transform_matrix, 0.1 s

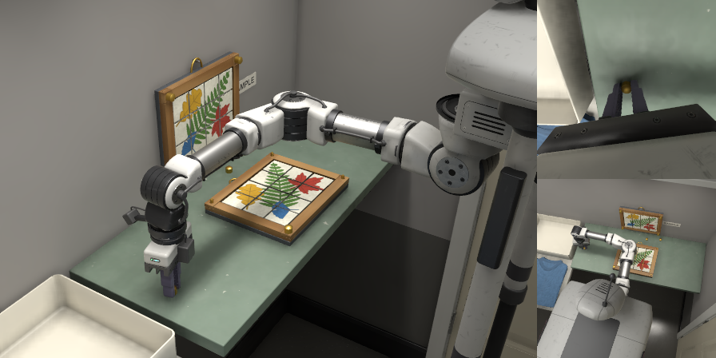R 621 400 16, 0 1 -100, 34 -94 -1, 17. Base. Camera -57 1033 827, 50 -69 -53, -81 -59 2
matrix: 0.942 0.337 -0.001 0.621 0.337 -0.942 0.009 0.400 0.002 -0.009 -1.000 0.016; gripper: 0.017
base: 0.000 0.000 0.000

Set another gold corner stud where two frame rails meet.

matrix: 0.942 0.337 0.000 0.622 0.337 -0.942 0.010 0.399 0.003 -0.009 -1.000 0.028; gripper: 0.008
